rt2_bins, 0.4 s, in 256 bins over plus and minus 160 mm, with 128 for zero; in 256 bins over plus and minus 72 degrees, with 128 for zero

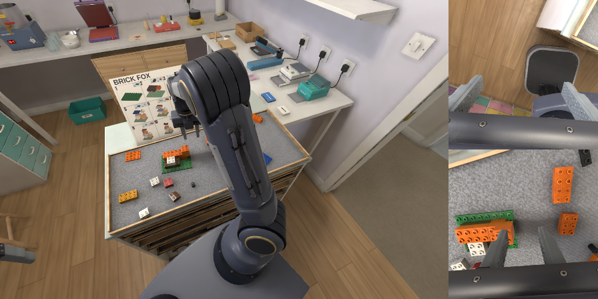R 492 -265 121, 0 0 -100, -46 -89 0, 41. L 328 291 234, 0 0 -100, 0 -100 0, 110. Base. Head -40 52. Camera 28 -47 660, 47 -40 -79, -65 -76 0

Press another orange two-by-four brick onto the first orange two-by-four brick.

0 134 66 99 128 128 125 150 128 128 128 128 128 128 0 128 128 128 128 128
